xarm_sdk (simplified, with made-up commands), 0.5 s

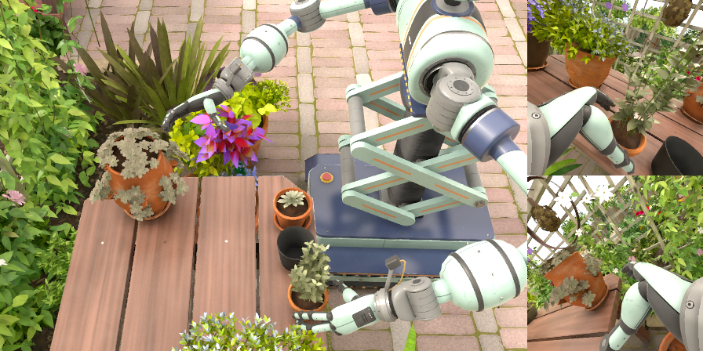R 666 144 685, 4 94 -35, 100 -5 -2, 96, tips 15 -36 107, 21 130 107, 4 130 108, -12 131 105. L 346 620 691, 55 -55 -63, -71 -71 0, 96, tips 15 12 123, 24 -106 124, 6 -106 125, -10 -40 66. Camera 446 1098 1738, 2 -61 -79, -100 -4 0
right.set_servo_cartesian([665.6, 144.0, 684.7, -177.4, -69.3, 84.9])
right.set_gripper_position(850)
right.move_thumb(15.1, -36.4, 106.6)
right.move_index(21.4, 129.8, 106.8)
right.move_middle(3.9, 129.9, 108.0)
right.move_ring(-12.2, 131.0, 104.7)
left.set_servo_cartesian([346.3, 620.1, 691.3, 179.7, -50.8, -44.6])
left.set_gripper_position(850)
left.move_thumb(14.9, 11.7, 123.1)
left.move_index(23.7, -106.1, 124.2)
left.move_middle(6.3, -106.4, 125.3)
left.move_ring(-9.6, -40.2, 66.1)

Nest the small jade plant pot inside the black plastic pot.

right.set_servo_cartesian([665.5, 143.9, 684.8, -177.4, -69.4, 84.9])
right.move_thumb(15.2, -36.4, 106.7)
right.move_index(22.1, 129.2, 107.4)
right.move_middle(4.0, 130.0, 108.0)
right.move_ring(-12.6, 130.7, 103.9)
left.set_servo_cartesian([364.9, 601.3, 669.9, 179.7, -50.7, -44.6])
left.move_thumb(14.9, 11.8, 123.0)
left.move_index(23.3, -105.7, 124.0)
left.move_middle(6.4, -106.3, 125.3)
left.move_ring(-10.4, -40.1, 66.9)
